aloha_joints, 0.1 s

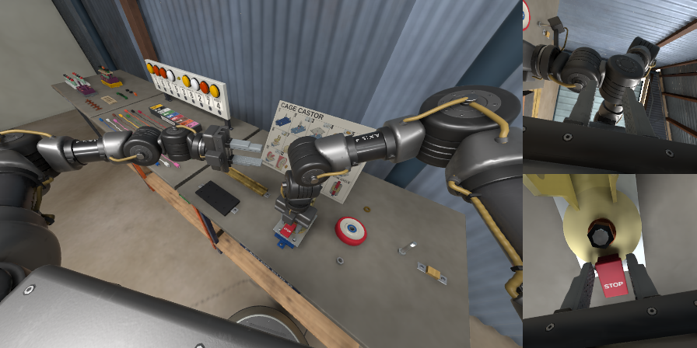R joints 101 -1 -111 108 -66 4 42, 422 -11 67, 1 0 -100, -42 -91 0, 42. L joints 83 61 -92 125 1 26 -9, 441 104 325, 0 -100 0, 0 0 100, 34. Torso joints 738. Base. Camera 129 19 595, 68 16 -72, 23 -97 0
[1.441, 1.065, -1.608, 2.178, 0.020, 0.457, -0.158, 0.30, 1.762, -0.014, -1.946, 1.886, -1.159, 0.062, 0.736, 0.38, 0.738, 0.000, 0.000, 0.000]

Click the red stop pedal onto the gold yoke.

[1.440, 1.065, -1.609, 2.177, 0.021, 0.457, -0.159, 0.30, 1.762, -0.014, -1.946, 1.881, -1.160, 0.068, 0.732, 0.38, 0.738, 0.000, 0.000, 0.000]
